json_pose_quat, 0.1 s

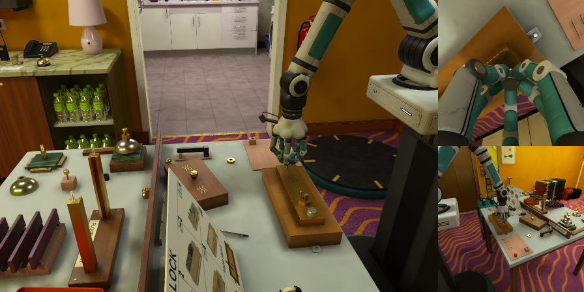R 487 65 98, 0 0 -100, -100 7 0, 18, tips 0 -17 146, 15 -5 146, 9 13 146, -11 14 146, -17 -5 146. Base. Camera 808 1014 662, -9 -88 -47, -99 11 -1
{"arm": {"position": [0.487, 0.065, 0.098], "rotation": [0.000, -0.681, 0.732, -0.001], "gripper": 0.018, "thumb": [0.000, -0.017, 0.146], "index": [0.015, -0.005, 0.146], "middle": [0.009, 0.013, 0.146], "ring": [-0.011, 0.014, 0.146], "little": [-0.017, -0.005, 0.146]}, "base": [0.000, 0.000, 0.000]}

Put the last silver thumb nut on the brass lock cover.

{"arm": {"position": [0.487, 0.065, 0.097], "gripper": 0.004, "thumb": [0.000, -0.001, 0.138], "index": [-0.004, 0.003, 0.133], "middle": [-0.002, -0.007, 0.132], "ring": [0.000, -0.005, 0.133], "little": [0.005, 0.002, 0.132]}}
